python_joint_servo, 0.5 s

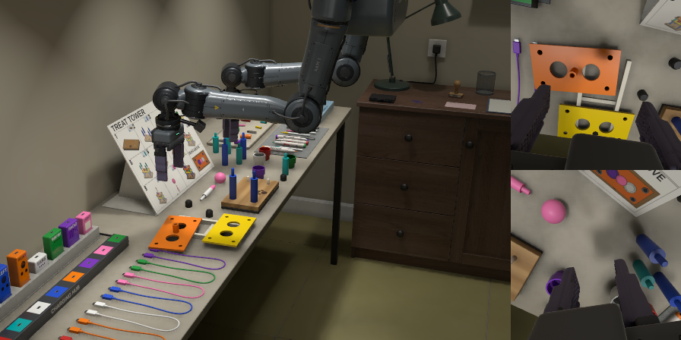R joints 6 -3 -15 85 -6 -89 -24, 457 -114 136, 3 3 -100, 71 -71 0, 40. L joints 6 2 11 93 6 -99 -17, 460 341 187, 0 0 -100, 0 -100 0, 94. Torso joints 638. Base. Camera -353 2002 926, 30 -88 -37, -95 -32 0
right.servo_j([0.102, -0.050, -0.256, 1.479, -0.101, -1.557, -0.422])
right.gripper.move(0.040)
left.servo_j([0.108, 0.039, 0.187, 1.620, 0.112, -1.734, -0.300])
left.gripper.move(0.094)
torso.move(0.638)
base.move(0.000, 0.000, 0.000)

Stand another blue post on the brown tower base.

right.servo_j([0.229, -0.022, -0.112, 1.304, -0.154, -1.527, -0.516])
